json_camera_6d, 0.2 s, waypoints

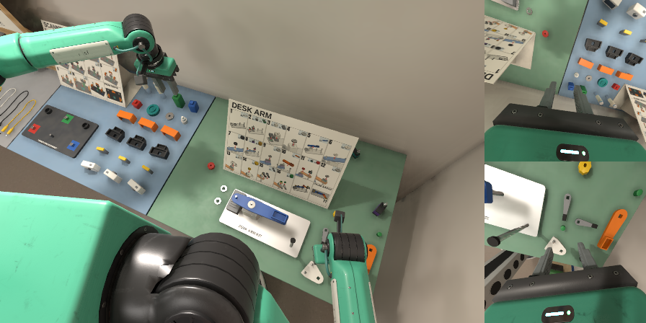R 256 284 792, 11 42 90, 99 -7 -9, 50. L -235 -231 856, 11 42 90, -95 -23 22, 37. Base. Camera 968, -11 -42 -90
{"right": {"position": [0.256, 0.284, 0.792], "rotation": [-0.025, -0.907, 0.421, 0.994, -0.068, -0.086], "gripper": 0.050}, "left": {"position": [-0.235, -0.231, 0.856], "rotation": [-0.299, 0.877, -0.376, -0.948, -0.228, 0.223], "gripper": 0.037}, "base": [0.000, 0.000, 0.000]}

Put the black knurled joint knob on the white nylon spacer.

{"right": {"position": [0.283, 0.330, 0.800], "rotation": [0.138, -0.906, 0.401, 0.984, 0.080, -0.159], "gripper": 0.050}, "left": {"position": [-0.235, -0.231, 0.856], "rotation": [-0.300, 0.877, -0.376, -0.948, -0.228, 0.223], "gripper": 0.037}, "base": [0.000, 0.000, 0.000]}
